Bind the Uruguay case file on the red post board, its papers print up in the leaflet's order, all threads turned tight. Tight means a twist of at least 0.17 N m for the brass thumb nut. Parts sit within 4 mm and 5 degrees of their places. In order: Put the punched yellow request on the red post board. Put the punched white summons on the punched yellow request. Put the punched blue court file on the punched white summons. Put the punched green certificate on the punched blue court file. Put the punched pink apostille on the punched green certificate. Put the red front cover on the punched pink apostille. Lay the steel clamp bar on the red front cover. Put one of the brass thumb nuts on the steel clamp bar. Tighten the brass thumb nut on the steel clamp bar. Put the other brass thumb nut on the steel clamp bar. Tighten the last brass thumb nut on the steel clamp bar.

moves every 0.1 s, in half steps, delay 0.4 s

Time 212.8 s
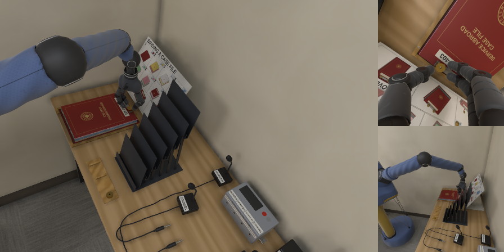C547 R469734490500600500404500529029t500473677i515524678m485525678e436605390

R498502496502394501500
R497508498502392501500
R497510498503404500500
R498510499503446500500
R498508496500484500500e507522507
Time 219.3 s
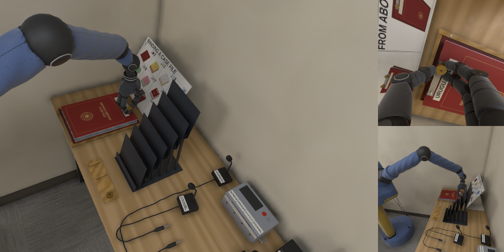C547 R469738490500600500426500433015t500478677i515517678m485513678e429598396

hold
hold
Rt500511496i500493497m500492497
R497494498t500499500i500499500m500500499
Rt500498500i500501500m500502500
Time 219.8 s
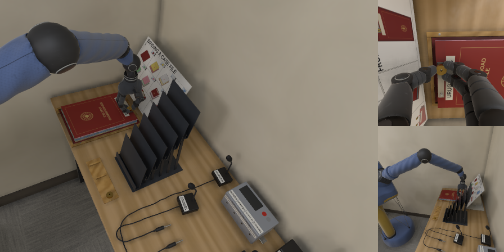C547 R469738490499600500411500454012t500479676i515515677m485513677e431601394

Rt500498500i500503500m500503500
Rt500497500i500504500m500505501
Rt500495500i500508500m500509501
Rm500508500
Rt500499500m500506500
Rt500502500
Rt500502500m500502500
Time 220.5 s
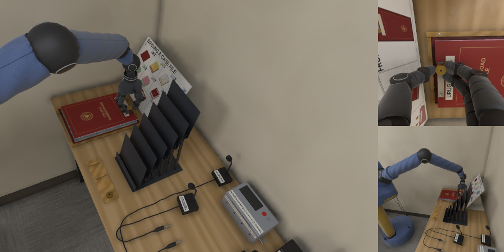C547 R469738490500600500411500454020t500475677i515519678m485516678e431601394

R498492499
R498486499
R498484499500478500500
R497486498500436500500
R497492498500408500500
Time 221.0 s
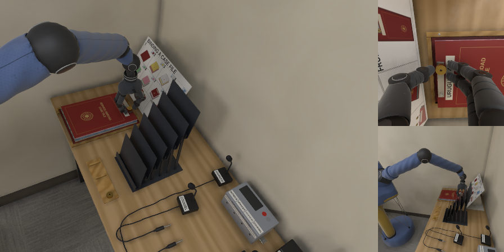C547 R469738490500600500411500454028t500474677i515524678m485524678e431601394

R497498498502398501500
R497504498502420501500
R500506497503460500500
R500504497
hold
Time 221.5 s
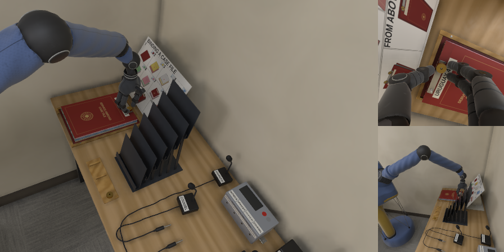C547 R469736491500600499451499413028t500474677i515525678m485524678e425594398

hold
hold
hold
R498500499t500504500i500496500m500497500
Rt500505500i500495500m500496500
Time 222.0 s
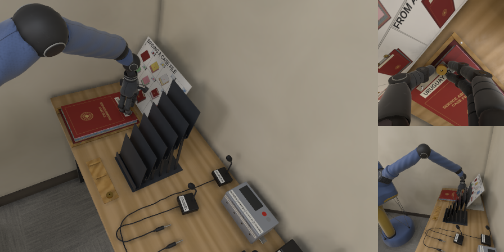C547 R469738491500600500468500405028t500474677i515525678m485524678e424593399

Rt500505500m500496500
R497496498500504500500t500505500i500495500m500496500
R497496498500520500500t500505500i500495500m500496500
R500496497500540500500t500500499i500500499m500496500
R500498497498550499500t500499499i500500499m500496500
R500498497498552499500i500501500m500496500
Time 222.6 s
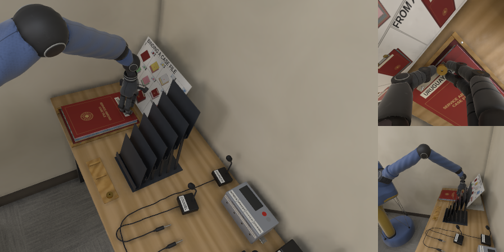C547 R469738491500600500466500406019t500479677i515520678m485520678e424594399

R498496499500552500500m500496500
R497494498500552500500m500501500
R498496496500552500500t500508497i500494498m500495498
R500496497500548500500t500516493i500488495m500489495
R500496497500530500500t500522490i500484493m500484493
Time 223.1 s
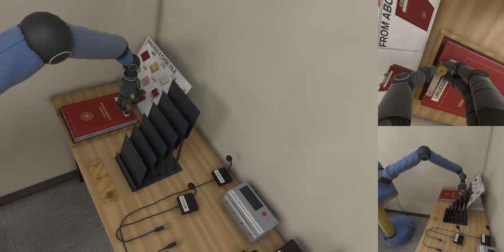C547 R469738491500600500430500428017t500478676i515520678m485515678e428598397

Rt500521491i500486494m500486494
Ri500487495
R497496498m500485494
Rt500515494i500491497m500488495
Rt500505498i500497499m500496499
